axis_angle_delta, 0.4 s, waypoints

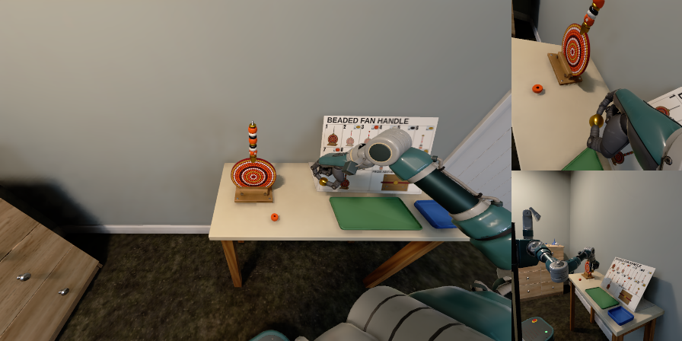R 398 -416 132, 0 0 -100, 98 18 0, 11, tips 17 29 106, 18 65 108, 7 45 63, -10 43 56, -22 42 51. Base. Head -25 42. Camera 127 -40 553, 67 -31 -67, -42 -91 0

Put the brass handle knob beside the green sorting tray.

position: -4.4 -4.9 -7.1; rotation: -0.01 0.00 -1.00 25.5; gripper: 0.0; thumb: 0.0 0.6 -0.3; index: 0.1 -0.8 -0.5; middle: 0.0 0.0 0.1; ring: 0.0 0.0 0.0; little: 0.0 0.0 0.0
base: 0.0 0.0 0.0
head: 0.1 0.0
